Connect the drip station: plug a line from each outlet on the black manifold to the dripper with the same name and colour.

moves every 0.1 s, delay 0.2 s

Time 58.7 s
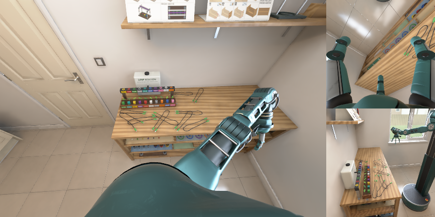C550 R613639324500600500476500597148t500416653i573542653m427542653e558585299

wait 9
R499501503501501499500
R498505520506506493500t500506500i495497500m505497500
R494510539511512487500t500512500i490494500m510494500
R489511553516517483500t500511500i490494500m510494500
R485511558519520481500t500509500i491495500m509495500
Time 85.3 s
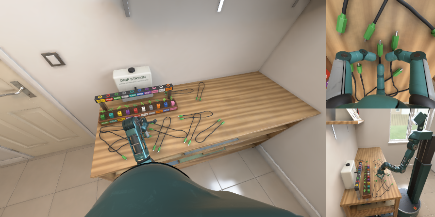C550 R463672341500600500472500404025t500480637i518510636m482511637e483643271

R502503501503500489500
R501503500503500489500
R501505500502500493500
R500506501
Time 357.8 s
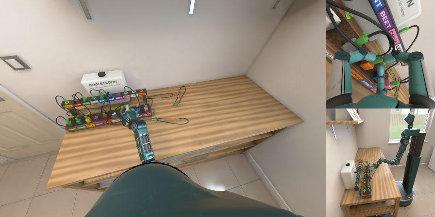C550 R437648378477521595582451531022t500479636i514508633m482511636e487644269

R502493494i512507506
R503490488i510506506
R505488482i505503503
R506486476i496497499
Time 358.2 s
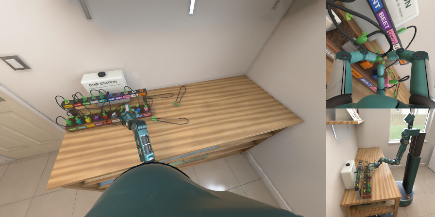C550 R438646376477521595582451531029t500480637i524514639m482510637e487644268

R507484473i492495496
R507485472i492495496
R506487475
R503492485
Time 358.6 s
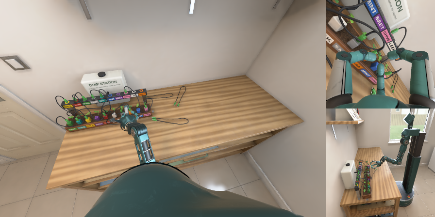C550 R441639366477521595582451531027t500480636i521512638m482510637e489646261

hold
hold
hold
R507503482491504506500
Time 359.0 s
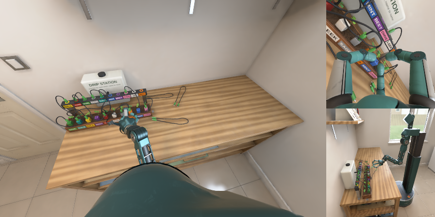C550 R442637360477521595582451531024t500480636i518510637m482510637e491647256

R513506466481507511500
R517511465474510513500
R519517475471513513500
R520522484469516512500
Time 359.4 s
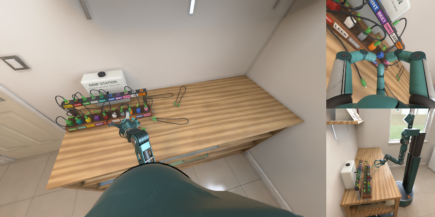C550 R445639351480535591588466532024t500480636i518510637m482510637e492647252

R519524492469517511500
R518524495469517509500
R517524497469517507500
R517523500469518506500
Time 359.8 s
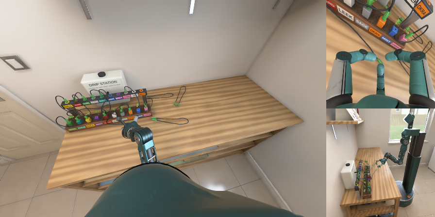C550 R454649344490570571598494520024t500480636i518510637m482510637e492647254

R516523503469518504500
R513523507470516503500
R509521510472514501500
R505514512477510500500
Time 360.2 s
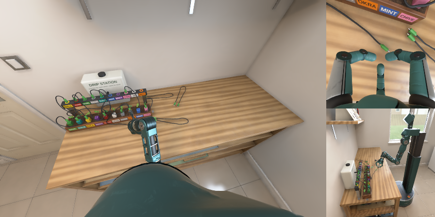C550 R461660344497594535600505494024t500480636i518510637m482510637e491645267

R501508512483506500500
R499504512489503500500
R498502510493501499500
R499501506
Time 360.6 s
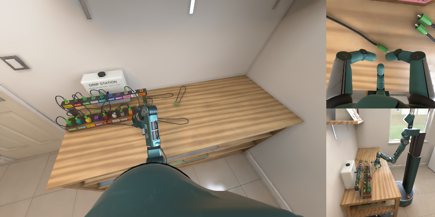C550 R463666348499600504598502480024t500480636i518510637m482510637e489639282

hold
hold
hold
R495509504500501500500
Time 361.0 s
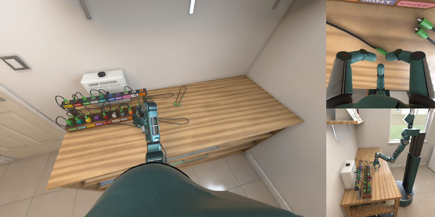C550 R463666350500600500598500479024t500480636i518510637m482510637e489637287

R490518508500503500500
R491519508
R495515505
R498511502
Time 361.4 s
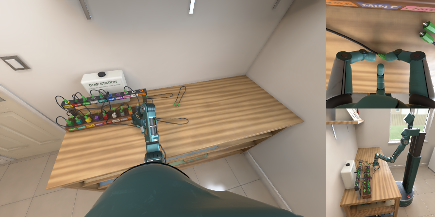C550 R460671352500600500597500477024t500480636i518510637m482510637e488637287

R499508500
R500505499
R501504499t500499501
R501504499
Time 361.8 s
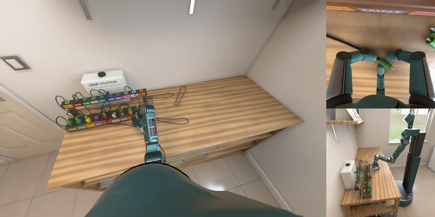C550 R459675353500600500597500477024t500481635i518510637m482510637e487637287

hold
Rt500502502i495497500
hold
Rt500498502
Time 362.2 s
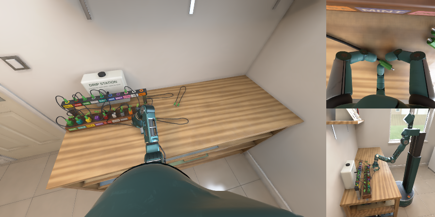C550 R459675353500600501597501477024t500481634i518510637m482510637e488637287

Ri495497500
Ri495497500
Rt500497502i495497500
Rt500498502i499499499m501499499
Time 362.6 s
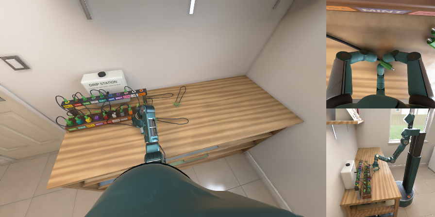C550 R459675353500600501597501477019t500481634i512507637m482510637e488637287

Rt500502501i495497496m506497497
Rt500507498i490494491m512493492
Rt500511495i485491487m517490488
Rt500511494i484491486m517490487
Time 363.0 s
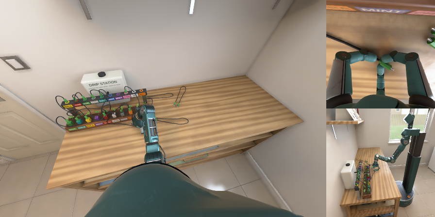C550 R459675353500600501597501477016t500481634i510506636m483510636e488637287

Rt500510495
Rt500506498i483490487m517490489
R500501500i483490487m517490489
R500499500
